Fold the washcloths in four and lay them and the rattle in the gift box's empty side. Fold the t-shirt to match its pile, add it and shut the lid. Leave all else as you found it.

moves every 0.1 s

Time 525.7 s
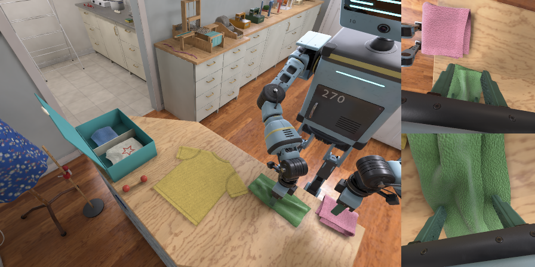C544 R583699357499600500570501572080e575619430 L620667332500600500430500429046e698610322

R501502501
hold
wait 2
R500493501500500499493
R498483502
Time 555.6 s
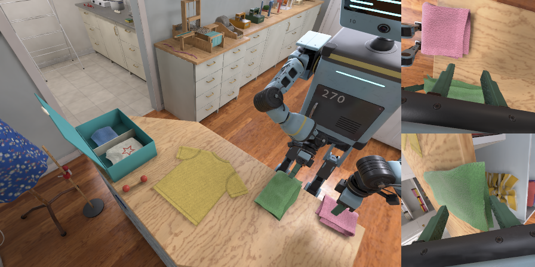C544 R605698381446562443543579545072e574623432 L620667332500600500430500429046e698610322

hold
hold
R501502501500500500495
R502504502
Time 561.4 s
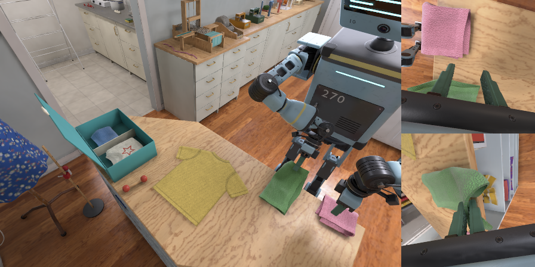C544 R609686385461583460557556560007e567611436 L620667332500600500430500429046e698610322

R504485505511500491500
R504486505510500490500
R503486504510500490500
R502486503510500491500
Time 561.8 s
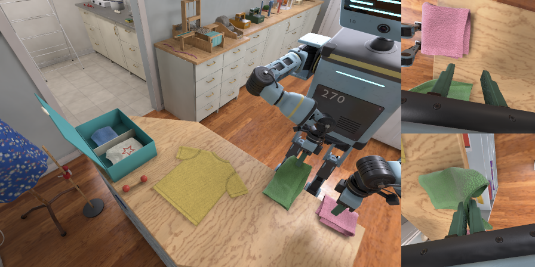C544 R610679387474593473564537567007e563605440 L620667332500600500430500429046e698610322

R501486502510500491500
R501487502511500491500
R500489500511500491500
R499492498510500490500
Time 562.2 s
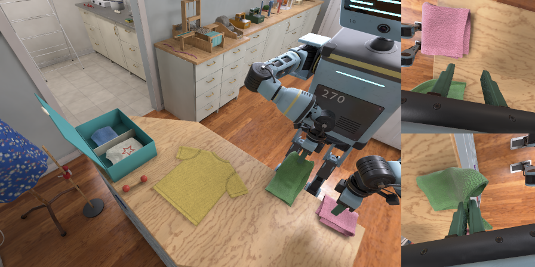C544 R611674387488599488568517571007e561602442 L620667332500600500430500429046e698610322

R496497495510500490500
R494501494510500491500
R493503493510500491500
R493503492510500491500
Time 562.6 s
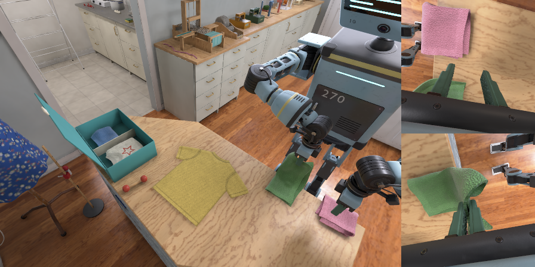C544 R608674384503600503569496572006e561604443 L620667332500600500430500429046e698610322

R490503489510500491500
R487504487510500491500
R486504485510500491500
R486504485510500491500e513507486
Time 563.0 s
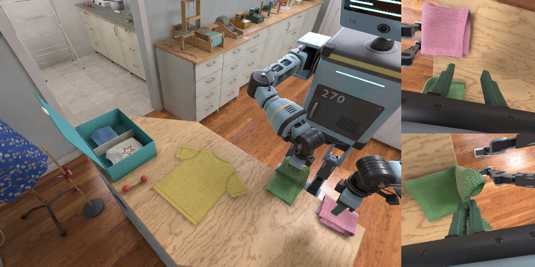C544 R602675378517597518567475570006e564609439 L620667332500600500430500429046e698610322

R486505485507500494500
R485506484504501496500
R485508484503501498500
R485508483502500499500
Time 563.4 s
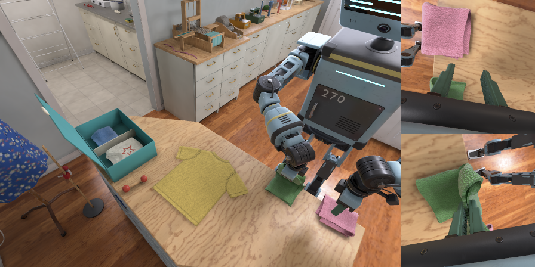C544 R596678371523594524566466568006e570612433 L620667332500600500430500429046e698610322

R486511484500500500500
R487514486499500501500
R489513489498500502500
R492509492
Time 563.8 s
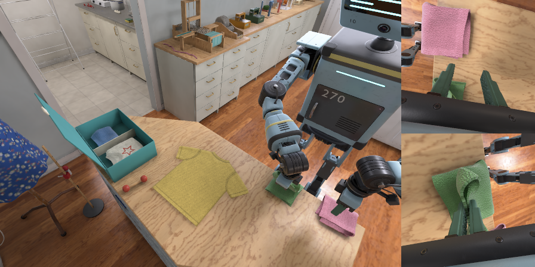C544 R590683366522595523566468568006e575615429 L620667332500600500430500429046e698610322

R497505496499500501500
R499501499
hold
hold
hold
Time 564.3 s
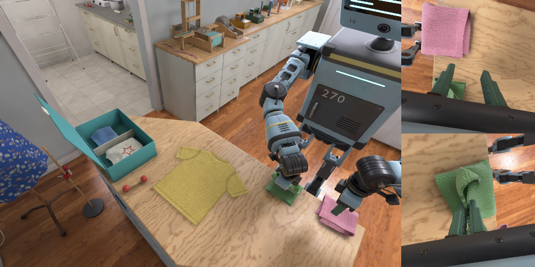C544 R590684365521595522566469568006e576616428 L620667332500600500430500429046e698610322

R501503499500499500500
R501505498499499501500
R502508497499499501500
R502510496498499501500
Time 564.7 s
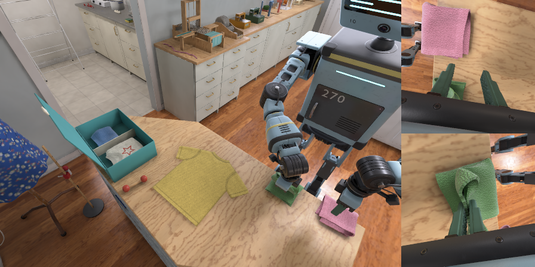C544 R590686364520596521566471570006e577617428 L620667332500600500430500429046e698610322

R503512496498498502500
R503512496498498502500
R503510497498499502500
R501506498
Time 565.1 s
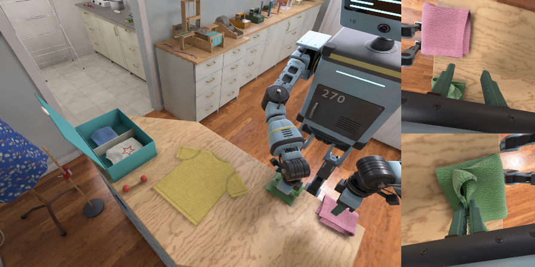C544 R591691363517597519565474572007e579619427 L620667332500600500430500429046e698610322

R500503499499499501500
hold
hold
hold
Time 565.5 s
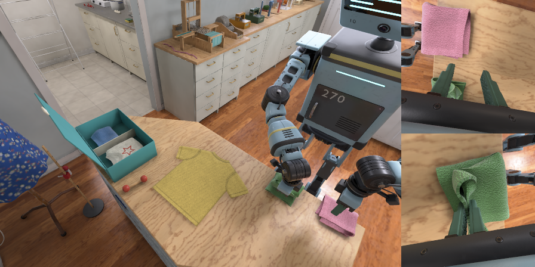C544 R591692362516597518565476572007e579619427 L620667332500600500430500429046e698610322

R500499500500500500527
hold
hold
hold
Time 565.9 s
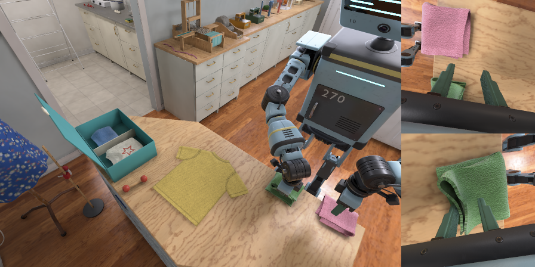C544 R591692362516597518565476572034e579619427 L620667332500600500430500429046e698610322

hold
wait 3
R499499499
R498496498
R498492496
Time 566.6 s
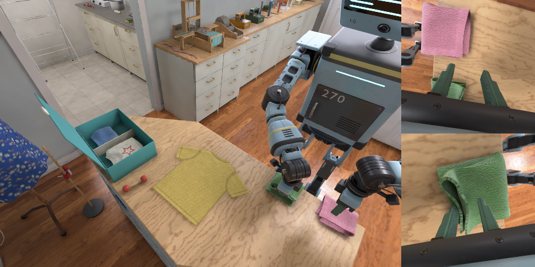C544 R591691362516597518565476572034e579619427 L620667332500600500430500429046e698610322

R496488495e500490497
R496486496498500501500e496488499
R498485497497500502500
R499485499496501504500
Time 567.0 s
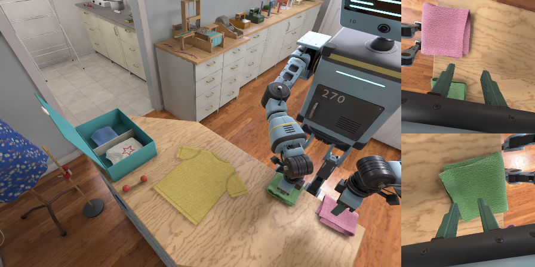C544 R589685360514598516565479573034e578614426 L620666332500600500430499429046e698610322

R499488503495501504500
R499488506493501505500
R499489508492502507500
R500492509493502507500
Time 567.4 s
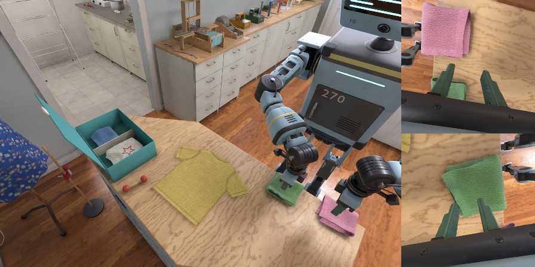C544 R589680362505600506568492573034e570609433 L620667332500600500430500429046e698610322

R500494508494501505500
R500496504497501503500
hold
R501500500500500500500
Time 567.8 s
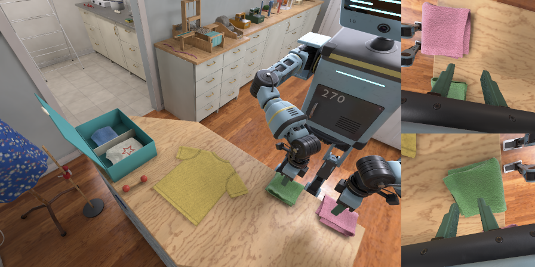C544 R589678365500600500569500572034e567607436 L620667332500600500430500429046e698610322

hold
hold
R501504500500499500503
R503508500
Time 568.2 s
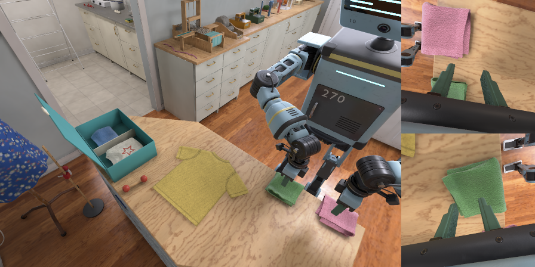C544 R590679365500600500569500573037e567607436 L620667332500600500430500429046e698610322

R505512500500499500500
R506515500500498500500e503505497
R507517501500498500500
R507517501500498500500
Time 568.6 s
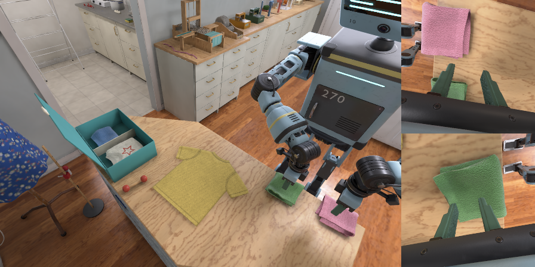C544 R593686365500600500567500574037e568610435 L620667332500600500430500429046e698610322

R506517500500498500500
R505518500500498500500
R503518500
R501517500
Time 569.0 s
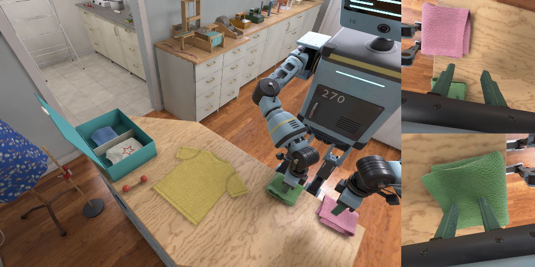C544 R594694365500600500565500576037e570615434 L620667332500600500430500429046e698610322

R500514500
R500510500
R500506501500500500497
R500502500500500500496
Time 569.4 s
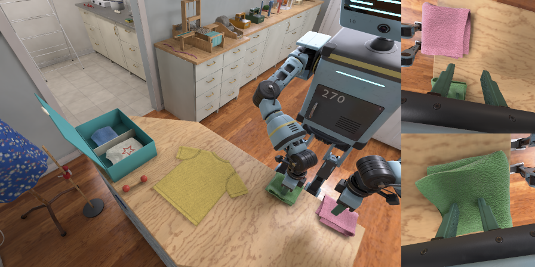C544 R594697365500600500565500576033e571617433 L620667332500600500430500429046e698610322

hold
R500501500500500500503
hold
hold
hold
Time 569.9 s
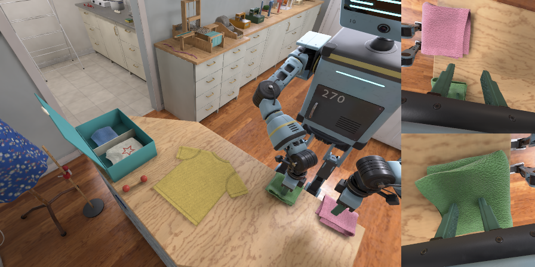C544 R594697365500600500565500576036e571617433 L620667332500600500430500429046e698610322

R501501502
R503501504500501500500
R505502507500502500500
R506502510500502500500e496497503
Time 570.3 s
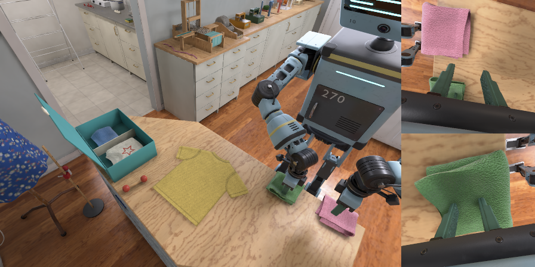C544 R596697366500600500567501575036e570617434 L620667332500600500430500429046e698610322

R506501510500503500500
R507501510
R507502510501502499500
R506501510501502499500
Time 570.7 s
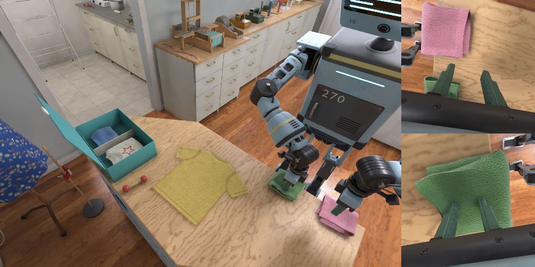C544 R598697370500600499569501573036e568616436 L620667332500600500430500429046e698610322

R505501508501502500500
R504501506
R503502504
hold
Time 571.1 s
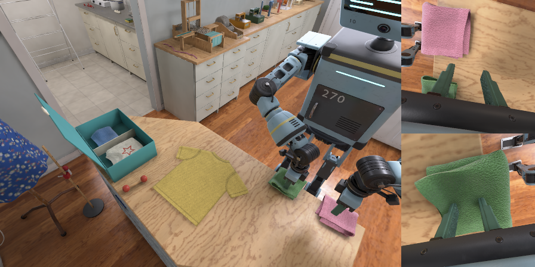C544 R600697372500600500570500571036e567616437 L620667332500600500430500429046e698610322

hold
hold
R500493502 L507502501499500501520
R499483503500500500500 L516505502497499503500
R500477505498499502500 L525507503494499505500
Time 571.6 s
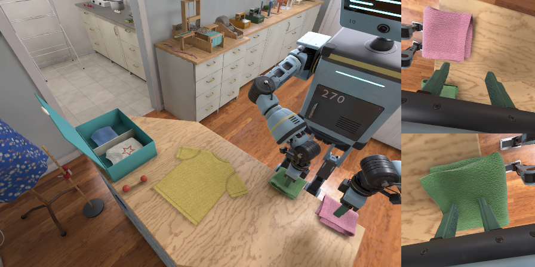C544 R600692373499600499570501571036e566614437 L625668333497600496431495428066e702611321

R502476506496499504500e492480506 L530509504492500507500
R505481508493499507500 L527510508491500508500
R507488508490500509500 L521511512491500509500
R508492509489500510500 L516512514490500509500e522504500
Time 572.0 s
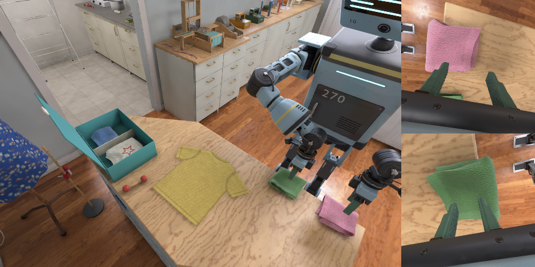C544 R602685376487598487568518571036e563607440 L636673336483597483433476430066e717613320

R508491509489500510500 L515511515490500509500
R508490509489500510500 L514510516490500509500
R508491509489500510500 L514511516490500509500
R510497511489500510500 L514511515489500509500
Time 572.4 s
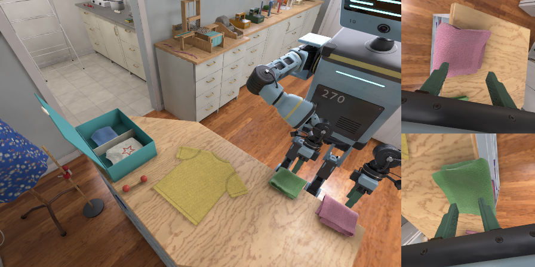C544 R606681381472591471563541566036e563603439 L642678343469590468438456435066e724616321

R512502512489500511500e510502489 L514510515489500509500
R513505513489500511500e513506486 L514511516490500509500
R514506514489500510500e514511485 L514511515490500510500
R514507515489500510500 L515511515489501510500
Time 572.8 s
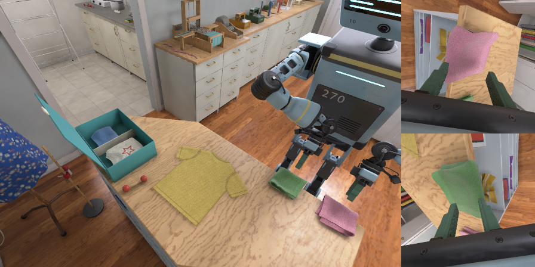C544 R612684387458579456555561557036e568606434 L649683350457578455446438443066e729624323

R513507514489500510500 L513511515489501509500
R511511512489500510500 L511514512490500509500
R509516510490500509500 L508519509491500508500
R506518506493500507500 L505520506493500506500
